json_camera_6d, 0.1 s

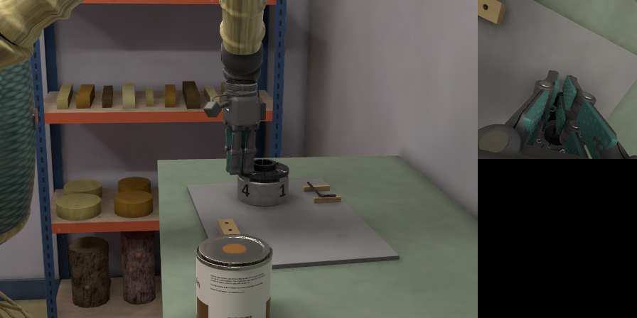R 3 11 1438, -2 96 28, -34 -27 90, 9. Base. Camera 517, 2 -96 -29
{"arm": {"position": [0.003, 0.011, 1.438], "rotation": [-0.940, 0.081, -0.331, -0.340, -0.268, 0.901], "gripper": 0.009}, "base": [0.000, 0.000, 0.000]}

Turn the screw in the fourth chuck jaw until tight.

{"arm": {"position": [0.001, 0.008, 1.446], "rotation": [-0.999, -0.020, 0.033, 0.037, -0.277, 0.960], "gripper": 0.006}, "base": [0.000, 0.000, 0.000]}
